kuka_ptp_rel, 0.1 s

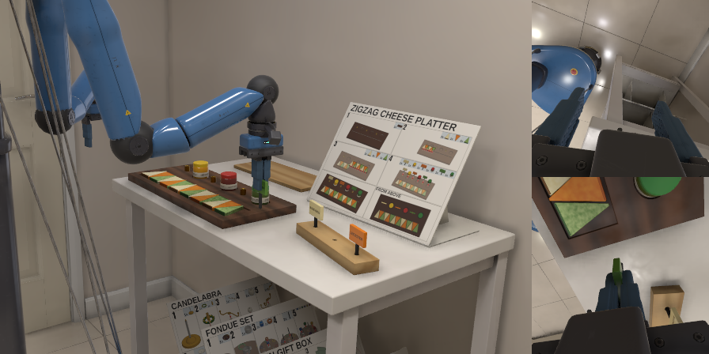R joints 1 8 106 0 -114 -95, 473 -225 105, 0 0 -100, 100 6 0, 7. L joints 55 -7 121 0 -114 55, 252 461 92, 0 0 -100, 94 34 0, 85. Torso joints 782. Base. Camera -188 -1522 520, 45 86 -26, 89 -46 2

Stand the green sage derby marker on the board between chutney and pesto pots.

R: PTP_REL {A1 -4.13, A2 0.94, A3 -0.89, A4 -0.23, A5 0.00, A6 2.90}
R: GRIP(4.2)
